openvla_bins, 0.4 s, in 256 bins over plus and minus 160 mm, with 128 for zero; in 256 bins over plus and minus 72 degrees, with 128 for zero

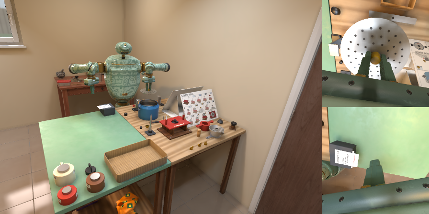R -566 -121 1512, -7 92 40, -47 32 -82, 0. L -116 -165 1701, -6 91 40, 86 -16 49, 21. Base. Camera 782, 6 -92 -39

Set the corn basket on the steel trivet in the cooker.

128 128 128 128 128 128 0 138 158 119 128 123 126 0 128 128 128
